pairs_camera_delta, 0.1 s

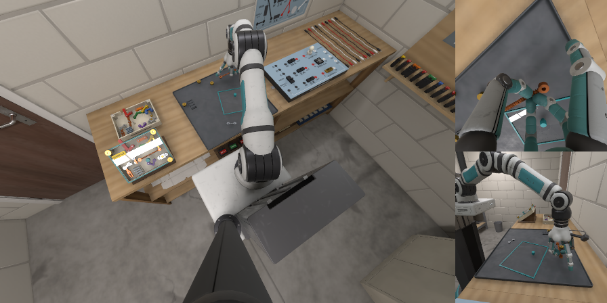R 28 -528 1014, -2 30 95, 51 83 -24, 4, tips 0 -9 132, 89 -29 145, 6 8 133, -7 9 132, -95 -31 143. Base. Camera 825, 0 -36 -93

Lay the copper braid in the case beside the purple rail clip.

position x=+0 y=+0 z=+0 grip=-4 thumb thumb_x=+0 thumb_y=+6 thumb_z=-5 index index_x=+0 index_y=+0 index_z=+0 middle middle_x=-5 middle_y=-7 middle_z=-6 ring ring_x=+6 ring_y=-7 ring_z=-7 little little_x=-5 little_y=-1 little_z=-3 | base forward=+1 left=+55 turn_left=+0.0
